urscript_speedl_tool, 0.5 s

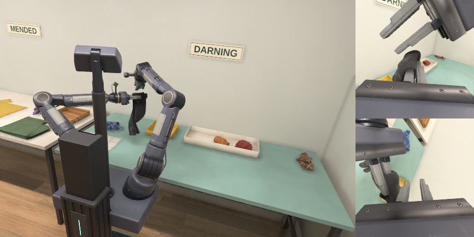R -239 408 1424, -29 67 68, -27 -74 62, 23. L -217 464 1390, 92 0 40, 40 0 -92, 4. Base. Camera 861, 3 40 92, 100 -8 0

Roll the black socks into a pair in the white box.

speedl(in_tool([-0.021, -0.051, -0.124, -0.11, 0.01, 0.00]), a=5) # right
rq_move(25) # right
speedl(in_tool([0.000, 0.000, 0.000, 0.00, 0.00, 0.00]), a=5) # left
rq_move(246) # left
set_base([0.000, 0.000, 0.000])
